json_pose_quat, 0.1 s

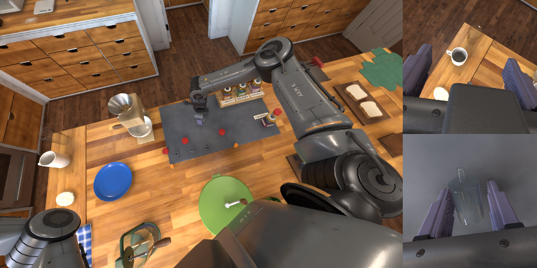R 507 -279 944, -2 -2 -100, 65 -76 0, 44. L 686 472 1423, 71 0 -70, 0 -100 0, 94. Base. Head -39 69. Camera 203 -36 1688, 28 -23 -93, -63 -77 0
{"right": {"position": [0.507, -0.279, 0.944], "rotation": [0.005, 0.938, 0.345, -0.015], "gripper": 0.044}, "left": {"position": [0.686, 0.472, 1.423], "rotation": [0.000, -0.923, -0.001, -0.384], "gripper": 0.094}, "base": [0.000, 0.000, 0.000], "head": [-0.686, 1.200]}

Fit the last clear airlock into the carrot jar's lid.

{"right": {"position": [0.505, -0.279, 0.944], "rotation": [-0.035, 0.934, 0.343, 0.088]}, "left": {"position": [0.685, 0.472, 1.423]}}
